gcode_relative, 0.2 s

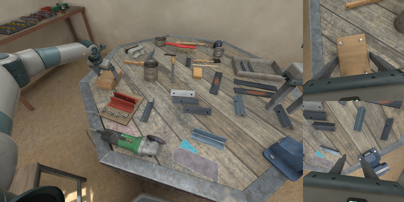R 522 -375 230, 0 0 -100, 0 -100 0, 58. L 794 445 43, 34 -3 -94, -8 -100 0, 126. Base. Head 11 47. Camera 134 16 598, 66 13 -73, 20 -98 0

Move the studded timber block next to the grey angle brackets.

T2 G91 G1 X2.9 Y-0.4 Z-7.8
